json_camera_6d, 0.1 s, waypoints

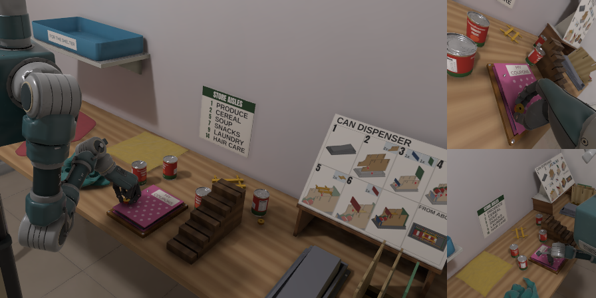R -331 171 1332, -11 87 49, 99 5 13, 15, tips 14 30 125, 24 60 125, 6 61 125, -10 43 56, -22 42 51. Base. Camera 861, 10 -88 -47
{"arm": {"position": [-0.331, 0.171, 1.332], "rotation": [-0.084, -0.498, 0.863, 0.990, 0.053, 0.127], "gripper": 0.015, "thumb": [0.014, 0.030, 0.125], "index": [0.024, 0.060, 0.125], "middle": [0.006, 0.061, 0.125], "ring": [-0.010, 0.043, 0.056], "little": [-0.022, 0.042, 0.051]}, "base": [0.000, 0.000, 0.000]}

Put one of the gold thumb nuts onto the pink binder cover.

{"arm": {"position": [-0.332, 0.169, 1.334], "rotation": [0.446, -0.385, 0.808, 0.889, 0.298, -0.349], "gripper": 0.002, "thumb": [0.014, 0.032, 0.124], "index": [0.023, 0.059, 0.124], "middle": [0.006, 0.060, 0.125], "ring": [-0.010, 0.043, 0.056], "little": [-0.021, 0.042, 0.051]}, "base": [0.000, 0.000, 0.000]}
